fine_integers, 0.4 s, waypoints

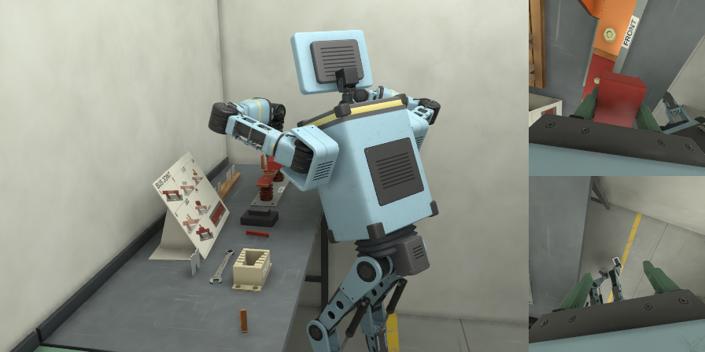R 361 -367 204, 1 0 -100, -35 -94 -1, 89. L 416 83 181, 1 -1 -100, -68 -74 0, 57. Base. Camera -1146 1316 724, 77 -57 -29, -61 -79 -4
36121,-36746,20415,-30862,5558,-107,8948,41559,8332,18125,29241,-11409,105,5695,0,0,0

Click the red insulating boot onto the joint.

36084,-36625,20455,-30886,5561,-103,8948,41519,8471,18157,29227,-11400,134,4785,498,-2615,-1176
